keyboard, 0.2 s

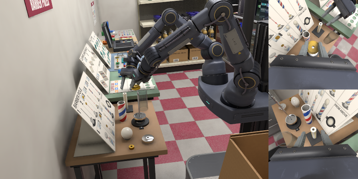R -93 567 1252, -27 68 -68, -93 0 37, 50. L -33 468 1072, -41 76 50, 77 0 64, 31. Base. Camera 1504, -3 42 91, 100 8 0

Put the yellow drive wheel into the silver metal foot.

L> d6 f13 w2 e1 x7
